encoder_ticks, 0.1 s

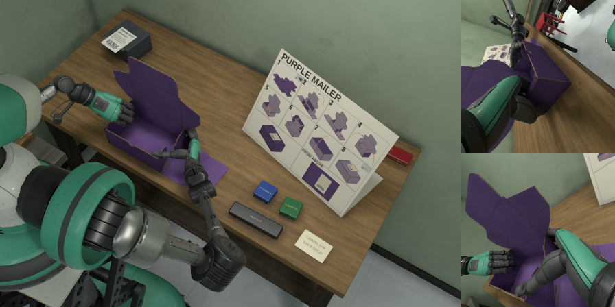R joints 20 47 -61 87 31 22 97, 458 -84 868, 14 98 -16, 99 -15 -2, 96, tips 26 -22 118, 21 116 118, 4 114 122, -12 114 117, -28 107 101. L joints 18 28 -27 91 68 -61 -95, 482 97 842, 47 -13 -87, 19 98 -4, 6, tips 16 -38 122, 21 -59 124, 4 -60 124, -12 -59 122, -27 -61 109. Torso joints 347. Base. Camera -241 -602 2103, 50 22 -84, 41 -91 0
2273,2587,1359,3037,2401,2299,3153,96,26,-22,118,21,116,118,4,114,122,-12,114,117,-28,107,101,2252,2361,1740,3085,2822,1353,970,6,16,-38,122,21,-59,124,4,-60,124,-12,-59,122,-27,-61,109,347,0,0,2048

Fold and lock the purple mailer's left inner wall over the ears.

2271,2578,1360,3025,2396,2307,3142,96,15,-19,120,21,114,119,4,113,121,-12,114,117,-28,107,101,2253,2358,1740,3078,2825,1356,963,0,16,-46,120,20,-53,123,4,-58,124,-12,-58,121,-27,-60,109,346,0,0,2048
